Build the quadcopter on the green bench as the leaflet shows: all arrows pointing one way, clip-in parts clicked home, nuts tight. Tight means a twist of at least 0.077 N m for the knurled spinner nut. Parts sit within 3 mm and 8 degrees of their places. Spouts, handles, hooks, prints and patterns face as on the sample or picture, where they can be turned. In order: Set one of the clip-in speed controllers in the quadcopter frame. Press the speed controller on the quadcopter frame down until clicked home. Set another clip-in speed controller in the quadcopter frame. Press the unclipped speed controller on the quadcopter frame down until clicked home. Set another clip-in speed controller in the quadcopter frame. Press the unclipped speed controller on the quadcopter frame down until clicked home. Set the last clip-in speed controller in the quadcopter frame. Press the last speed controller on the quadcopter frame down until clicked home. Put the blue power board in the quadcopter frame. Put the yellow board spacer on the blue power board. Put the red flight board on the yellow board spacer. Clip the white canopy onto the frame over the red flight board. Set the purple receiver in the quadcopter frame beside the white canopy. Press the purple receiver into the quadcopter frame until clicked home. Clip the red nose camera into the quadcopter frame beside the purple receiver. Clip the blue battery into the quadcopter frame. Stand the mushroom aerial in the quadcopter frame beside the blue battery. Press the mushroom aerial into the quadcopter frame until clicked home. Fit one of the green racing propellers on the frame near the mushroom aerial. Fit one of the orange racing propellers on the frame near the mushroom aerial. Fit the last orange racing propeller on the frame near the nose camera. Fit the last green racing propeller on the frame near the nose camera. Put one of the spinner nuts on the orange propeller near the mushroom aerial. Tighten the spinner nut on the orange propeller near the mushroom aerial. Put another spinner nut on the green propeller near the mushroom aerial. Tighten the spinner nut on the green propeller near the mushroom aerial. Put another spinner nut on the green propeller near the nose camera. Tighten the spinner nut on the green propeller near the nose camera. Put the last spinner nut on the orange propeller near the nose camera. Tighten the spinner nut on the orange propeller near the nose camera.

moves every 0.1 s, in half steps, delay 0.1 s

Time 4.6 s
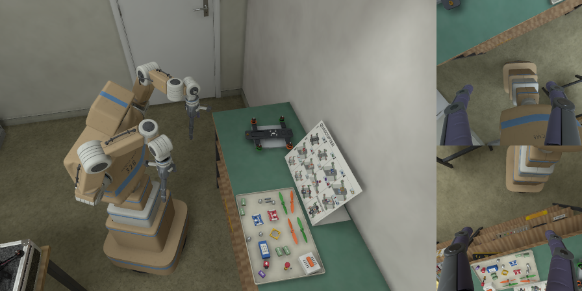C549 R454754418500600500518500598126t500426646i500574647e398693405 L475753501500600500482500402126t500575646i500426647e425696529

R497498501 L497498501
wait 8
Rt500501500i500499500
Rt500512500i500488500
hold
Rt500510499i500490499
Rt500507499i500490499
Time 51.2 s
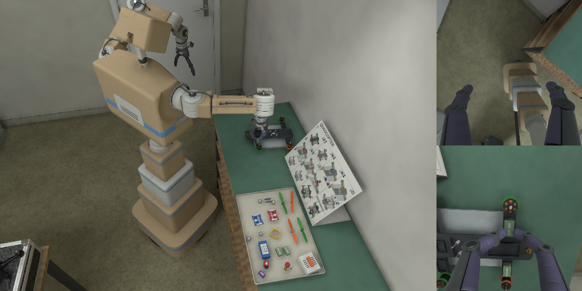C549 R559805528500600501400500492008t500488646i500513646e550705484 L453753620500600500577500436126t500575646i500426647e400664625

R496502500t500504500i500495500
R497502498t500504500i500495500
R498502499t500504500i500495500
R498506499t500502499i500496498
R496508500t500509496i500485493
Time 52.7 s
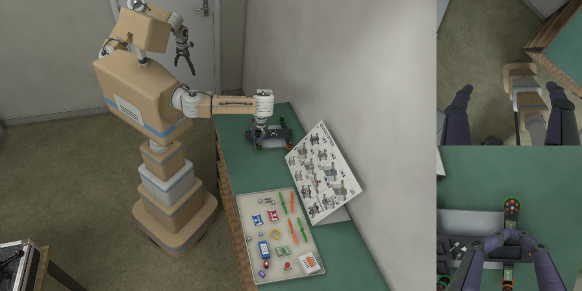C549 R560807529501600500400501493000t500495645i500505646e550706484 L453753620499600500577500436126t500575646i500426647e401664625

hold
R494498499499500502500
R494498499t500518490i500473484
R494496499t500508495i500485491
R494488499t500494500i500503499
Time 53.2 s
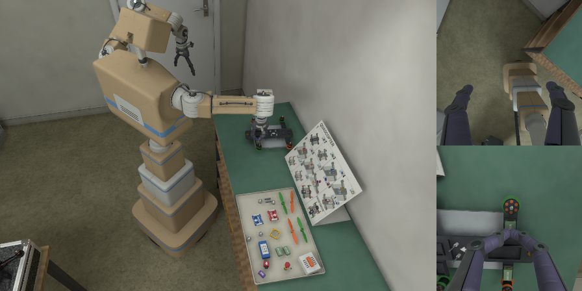C549 R559807529500600500400500493000t500495645i500505646e550706484 L453753620500600500577500436126t500575646i500426647e400664625

R494474499t500487501i500513501
R496462500
R498452499
R497454498
R496462500
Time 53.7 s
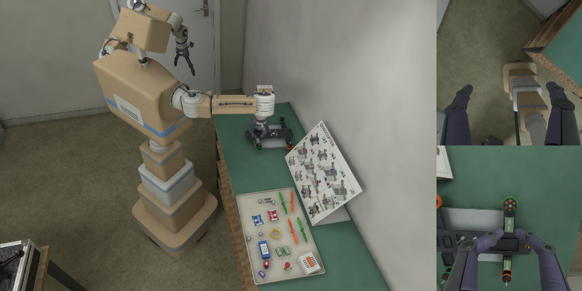C549 R559799528500600500400500493019t500482646i500517647e550703482 L453753620500600500577500436126t500575646i500426647e400664625

R497474501
hold
hold
hold
B499499500
B494494500
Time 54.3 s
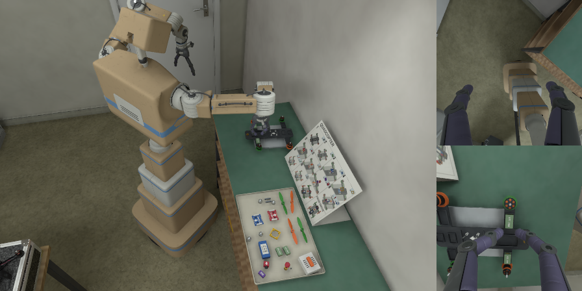C549 R559795528500600500400500493020t500482646i500518647e550701481 L453753620500600500577500436126t500575646i500426647e400664625

R497496498 B487485500
B479477500
B472470501
B467465501
B464461501
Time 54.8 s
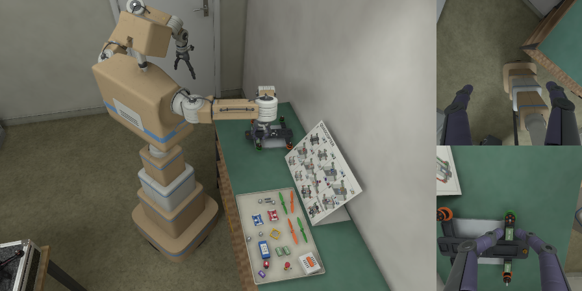C549 R560795517500600500400500493020t500482646i500518647e552701469 L454753609500600500577500437126t500575646i500426647e402663613

B464461500
B466463500
B470467501
B475472501
B481479500
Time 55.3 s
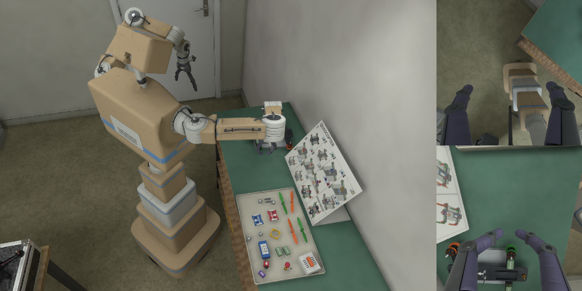C549 R564795491500600500400500492020t500482646i500518647e556701444 L458753582500600500577500437126t500575646i500426647e405664587

B489489500
hold
hold
hold
hold
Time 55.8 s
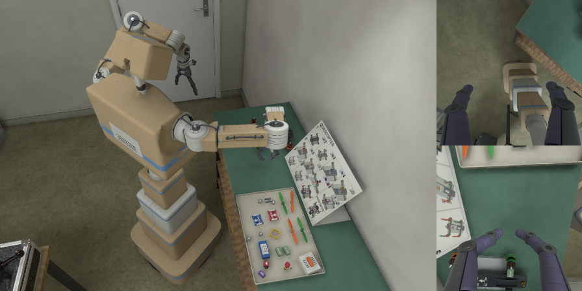C549 R565795484500600500400500492020t500482646i500518647e557701437 L458753575500600500578500437126t500575646i500426647e406664580

hold
hold
hold
hold
hold
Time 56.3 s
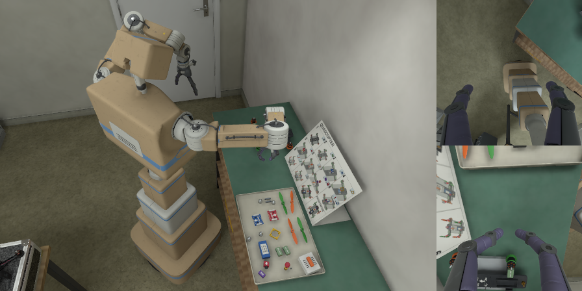C549 R565795483500600500400500492020t500482646i500518647e557701436 L459753574500600500577500437126t500575646i500426647e406664579

hold
R498500483t500498500i500502500
R501502466500498500500
R503506444500496500500
R504510426500494500500
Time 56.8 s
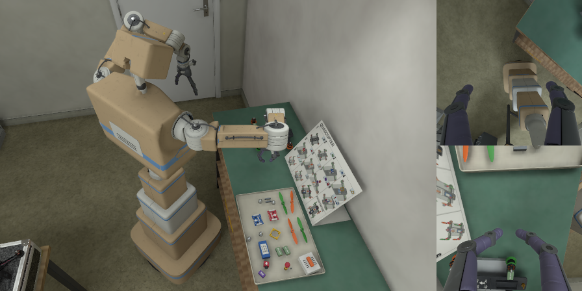C549 R566796480500600500400500492022t500480646i500519647e557701433 L459753575500600500578500437126t500575646i500426647e406664580

R508514405500492500500
R510516392500492500500
R510516388500490500500
R510516385500490500500
R510516388500490500500
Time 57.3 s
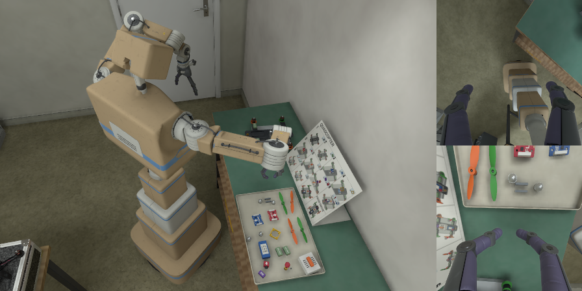C549 R569800456500600500401500485024t500480646i500520647e552704412 L459753575500600500577500437126t500575646i500426647e406664580

R510514385498490499500
R510512388498490499500
R511512386498490499500
R510510388500490500500
R510508385500488500500e458508457
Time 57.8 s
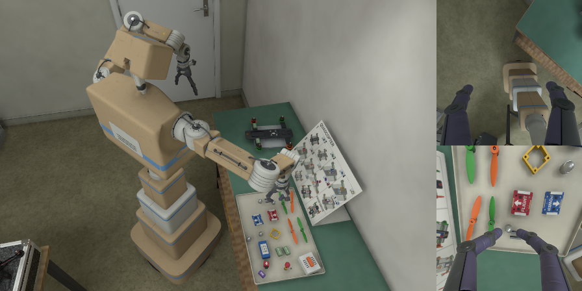C549 R572805426500600500403500476024t500480646i500520647e541706392 L459753575500600500578500437126t500575646i500426647e406664580

R511506386499488497500
R511508386499490497500
R513506384498490499500
R511504390498490499500
R509504398498490499500
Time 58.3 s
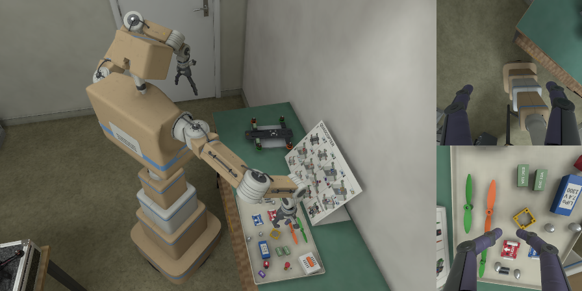C549 R576808396500600501406500467024t500480646i500520647e533707383 L459753575500600500578500437126t500575646i500426647e406664580

R508504412500490500500
R507506430
R505508445499496497500
R501510466
R500510481498498499500
